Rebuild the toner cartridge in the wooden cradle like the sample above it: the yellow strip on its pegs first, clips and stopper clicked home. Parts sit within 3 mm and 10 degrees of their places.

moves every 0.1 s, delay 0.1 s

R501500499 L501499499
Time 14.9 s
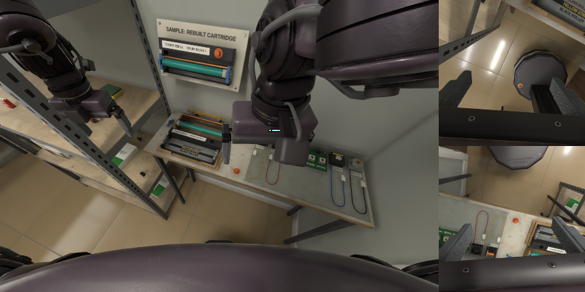C553 R519571292500600500400500501110e590488258 L422588325500600500600500498110e389505259

B496501500
B486505500
B473510500
B460514500
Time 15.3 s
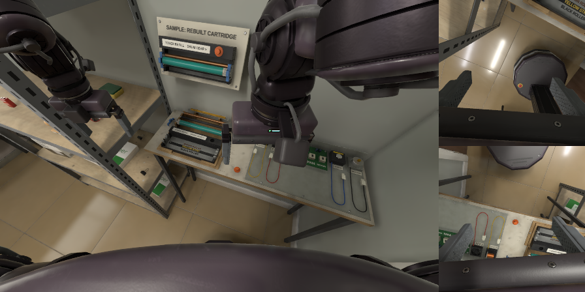C554 R519571291500600499400500502110e589488255 L422588324500600499600500498110e387505256

B451517500
B446520500
B445520500
B447519500
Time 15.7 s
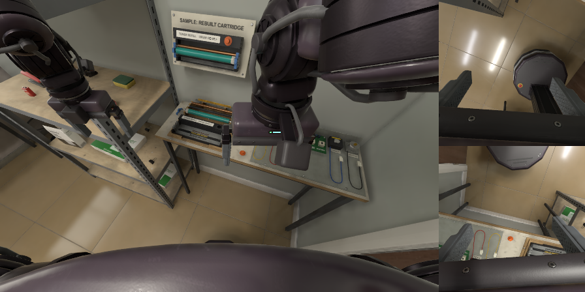C553 R519570292500600500400500501110e590488258 L422588325500600500600500498110e389505260

B453517500
B463513499
B474509500
R503500501 B487505500
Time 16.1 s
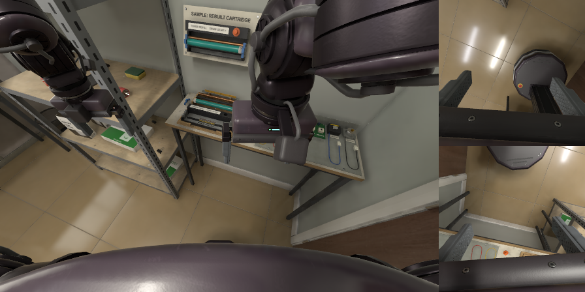C553 R519571293500600500400500501110e590488260 L423588326500600500600500498110e390505261

B500503502
B512507505
B521516510
B530524515
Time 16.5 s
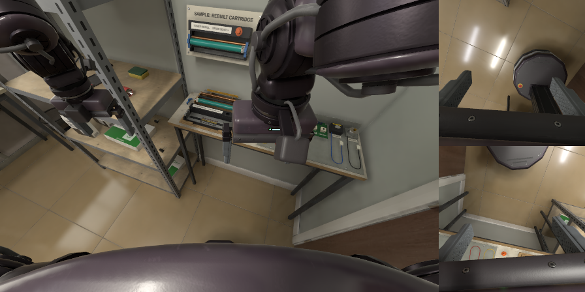C553 R518571293499600500400499501110e589488256 L422588326499600500600501498110e388505259

B537530520
B542535523
B545537525
B546538525
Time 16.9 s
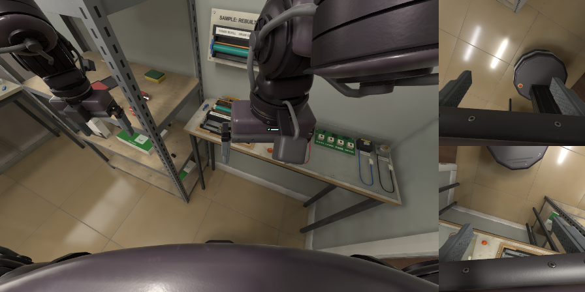C553 R519571292500600500400500501110e590488258 L422588325500600499600500499110e389505259

B544536524
B541533522
B535528519
B528522515
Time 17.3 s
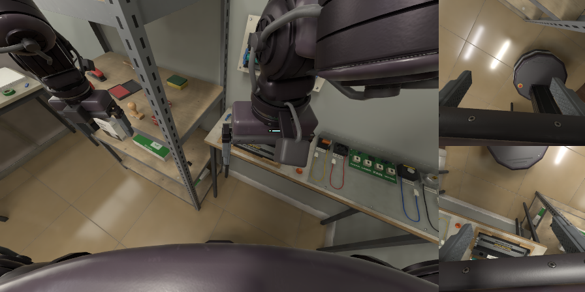C554 R519571291500600500400500501110e592488254 L423588324500600499600500499110e391505257

B519515510
B509507504
hold
hold
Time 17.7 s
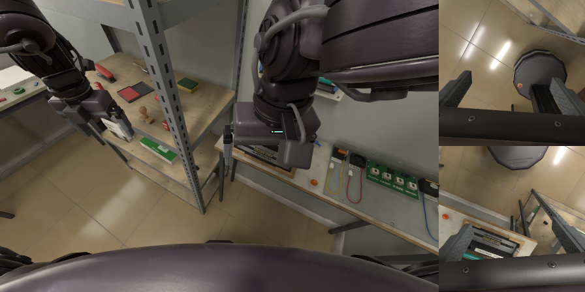C554 R520571291500600500400500501110e591488256 L423588324500600499600500498110e390505257

hold
hold
hold
hold
